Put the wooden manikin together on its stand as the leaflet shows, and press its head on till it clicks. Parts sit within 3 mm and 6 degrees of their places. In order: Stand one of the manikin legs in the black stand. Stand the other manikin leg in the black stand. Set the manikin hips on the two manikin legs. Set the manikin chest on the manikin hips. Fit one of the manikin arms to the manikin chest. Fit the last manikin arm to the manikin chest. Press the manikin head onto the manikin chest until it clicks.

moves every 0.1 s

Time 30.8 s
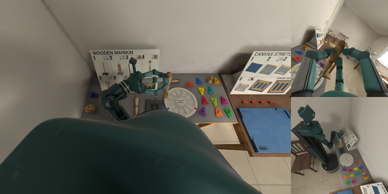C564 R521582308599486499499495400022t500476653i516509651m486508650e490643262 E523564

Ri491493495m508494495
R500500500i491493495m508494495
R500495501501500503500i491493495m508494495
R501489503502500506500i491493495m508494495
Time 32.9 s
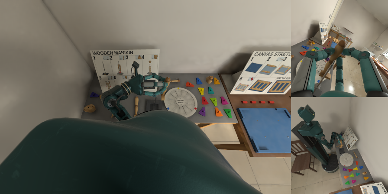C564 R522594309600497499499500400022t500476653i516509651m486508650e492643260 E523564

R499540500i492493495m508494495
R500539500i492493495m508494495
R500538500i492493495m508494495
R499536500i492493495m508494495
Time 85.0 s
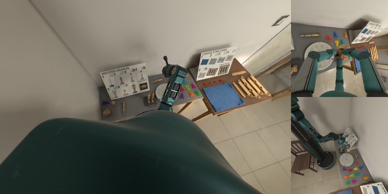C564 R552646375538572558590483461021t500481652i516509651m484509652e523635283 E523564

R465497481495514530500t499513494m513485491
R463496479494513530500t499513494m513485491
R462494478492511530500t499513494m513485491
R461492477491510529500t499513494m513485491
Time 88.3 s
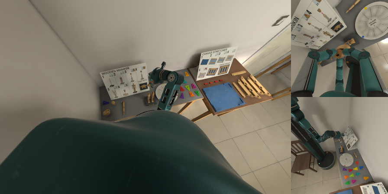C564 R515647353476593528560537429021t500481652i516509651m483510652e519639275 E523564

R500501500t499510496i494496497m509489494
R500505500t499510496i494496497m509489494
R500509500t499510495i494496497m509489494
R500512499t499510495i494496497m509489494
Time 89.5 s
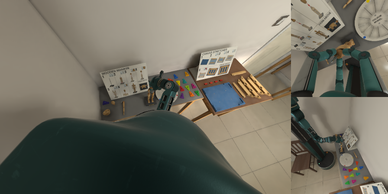C564 R515669353476593528560537429021t500481652i516509651m483510652e515642267 E523564

R500515500t499510495i494496497m509489494
R500511500t499510495i494496497m509489494
R500508500t499510496i494496497m509489494
Rt499510496i494496497m509489494
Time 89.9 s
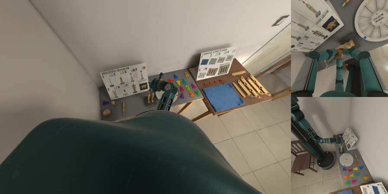C564 R515673353476593528560537429021t500481652i516509651m483510652e515643265 E523564

Rt499510496i494495497m509489494
Rt499510496i494495497m509489494
Rt499510496i494495497m509489494
Rt499510495i494495497m509489494
Rt499510495i494495497m509489494
R500501499t499510495i494495497m509489494
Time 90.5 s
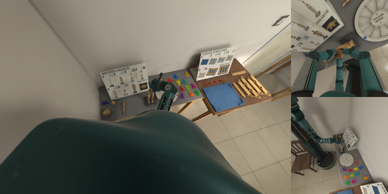C564 R515673353476593528560537429021t500481652i516509651m483510652e515643265 E523564

R500504499t499510496i494495497m509489494
R500506499t499510496i494495497m509489494
R500506500t499510496i494495497m509489494
R500506500t499510496i494495497m509489494
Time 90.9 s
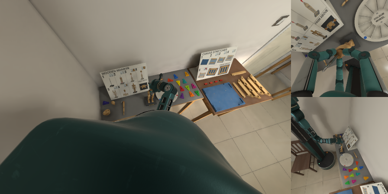C564 R515675353476593528560537429021t500481652i516509651m483510652e514643265 E523564

R500505500t499510496i494495497m509489494
R500504499t499510496i494495497m509489494
Rt499510495i494495497m509489494
Rt499512495i492494496m510488493
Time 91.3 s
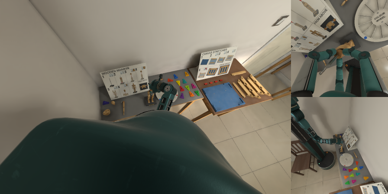C564 R515676353476593529560538429021t500481652i516509651m483510652e514643265 E523564

R500502500500500499500t499513494i491493495m512487492
Rt499514493i489492493m513486491
Rt499513494i489492494m513486491
Rt499512494i490493494m513486491
Rt499508497i494495497m508492496
Rt500501500i499499500m501498500
Rt500499500i501500500m499500500
Rt500499500i501501500m499501500
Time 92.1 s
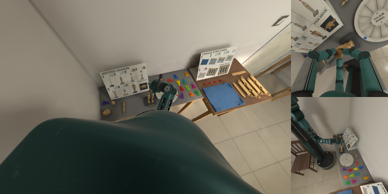C564 R515676353476593529560537429023t500479653i516509651m482510652e514643264 E523564

Rt500498500i502501500m498501500
Ri503501500m498501500
Rt500492500i508505501m493504500
Rt500488499i514508501m491505500
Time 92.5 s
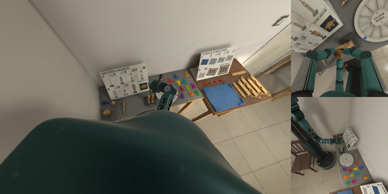C564 R515677353476593529560537429031t500474653i519511650m478512652e514643264 E523564

Rt500491499i516509501
Rt500496500i509505501
Ri501501501
hold
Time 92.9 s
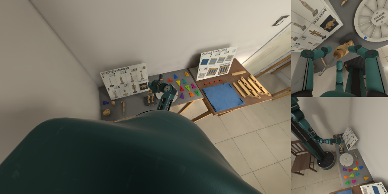C564 R515677353476593529560537429049t500468653i530517652m472516652e514643264 E523564

R500496500
R500486500i498499500
R500475500
R501463500
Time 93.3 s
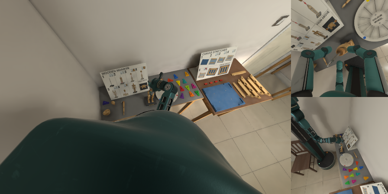C564 R515670353477593529560537429048t500468653i528516652m472516652e515643265 E523564

R497455501501498499500t500495500i504502500m496502500
R489449503504492495500t500490500i509505500m491505500
R478456505508484490500
R466474507513475484500
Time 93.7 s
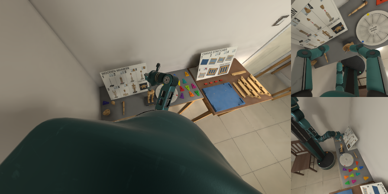C564 R509651354481592533574536443065t500459653i535520653m465520652e515641272 E523564

R458494508516469479500
R458505508517468477500
R463510507516470477500
R469514506515472477500
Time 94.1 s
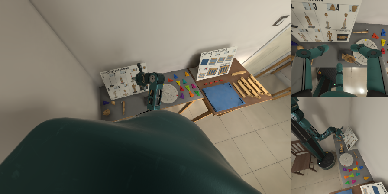C564 R493653358494587549598514488068t500458653i537521653m463521652e510641273 E523564

R472517504515473476500
R473518502514472476500
R472518500513471476500
R470517498513471477500
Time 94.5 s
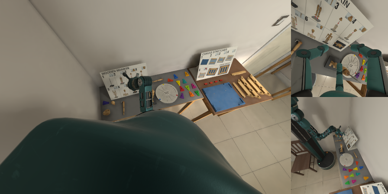C564 R481660359499576564594478527068t500458653i537521653m463521652e504642269 E523564

R468518495513469478500
R466518491512467478500
R464518487512465478500
R462519483511464478500
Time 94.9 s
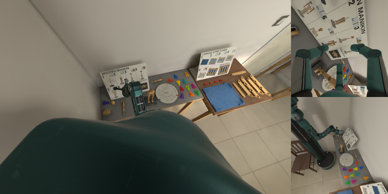C564 R467668355488566575560445558068t500458653i537521653m463521652e501643264 E523564

R461519479511463478500
R461521474510461479500
R463522470509460480500
R465523466507459480500
